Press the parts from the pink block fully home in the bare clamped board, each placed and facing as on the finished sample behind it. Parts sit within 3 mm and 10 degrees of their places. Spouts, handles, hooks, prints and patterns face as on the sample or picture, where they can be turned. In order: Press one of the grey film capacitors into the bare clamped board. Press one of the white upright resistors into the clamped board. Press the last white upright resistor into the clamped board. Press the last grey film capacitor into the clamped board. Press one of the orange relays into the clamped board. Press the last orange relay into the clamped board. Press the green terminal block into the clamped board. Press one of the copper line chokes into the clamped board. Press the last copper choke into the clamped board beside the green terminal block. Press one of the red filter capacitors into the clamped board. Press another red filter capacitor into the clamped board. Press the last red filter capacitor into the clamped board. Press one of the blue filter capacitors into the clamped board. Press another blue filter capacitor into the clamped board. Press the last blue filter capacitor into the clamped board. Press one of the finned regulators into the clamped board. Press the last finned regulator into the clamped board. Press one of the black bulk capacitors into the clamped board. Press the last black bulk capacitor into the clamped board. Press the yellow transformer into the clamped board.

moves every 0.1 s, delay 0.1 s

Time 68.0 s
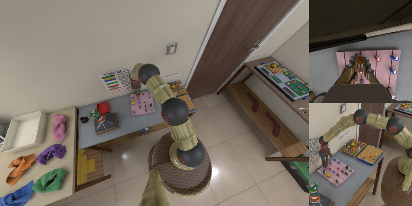C561 R458736411500600500598500518012e497595343

R513463496500505500500
R525475493499510500500
R539487490499513500500
R550494488500514499500
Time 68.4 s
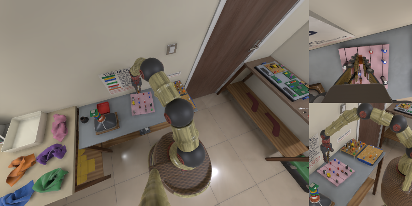C561 R464723410500600500599500510012e502583340

R555498485500514499500
R555498484500514500500
R555499485499515500500
R555499485499515499500
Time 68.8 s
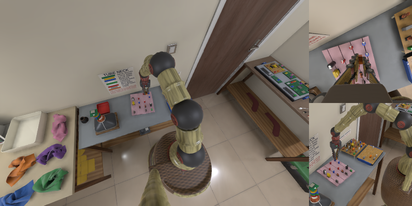C561 R485722404499600500599501489012e513575337

R555499485500514499500
R555498485500514499500
R555498485500514499500
R555498486500515499500
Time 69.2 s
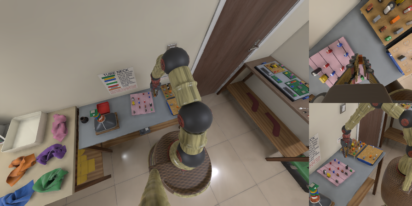C561 R508722397500600500595500468012e525569335

R555499485500515499500
R555499485500514500500
R556498485499514500500
R556498485499514499500
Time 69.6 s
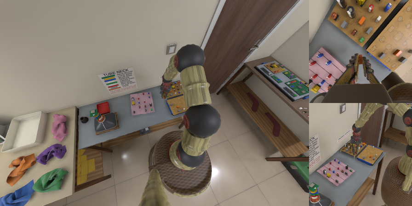C561 R531722391499600500585501448012e538565333

R555499485500515499500
R554499485500515499500
R555498486500514499500
R555498486500514499500
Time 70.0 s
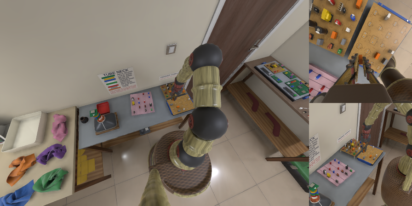C561 R555722385499600500572501430012e551563330

R555499485500515499500
R554499485499515499500
R554499485499514499500
R553499485500514499500
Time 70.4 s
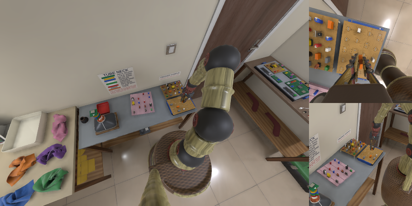C561 R578722379499600500555501416012e564562327

R548500486500514499500
R541503489500513498500
R526513493500509498500
R512523497500505499500
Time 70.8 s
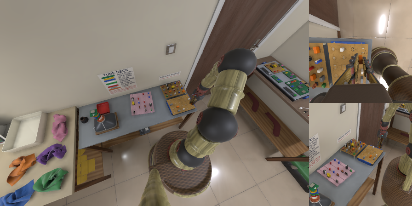C561 R598723373499600500537500407012e575564324

R503522499
R500514500500501499500
R499505499
hold
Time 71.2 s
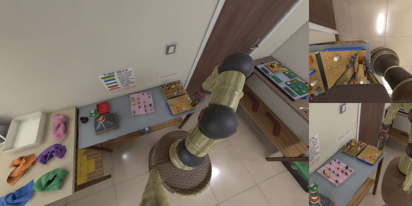C561 R602732372500600500532500405012e579570327

R500498499
hold
hold
hold
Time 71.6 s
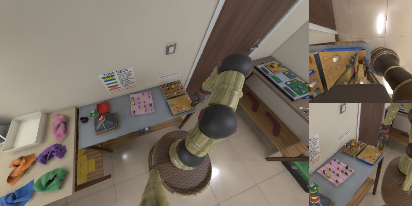C561 R602732372500600500532500405012e579570328

R498498499
R497498499
hold
hold
hold
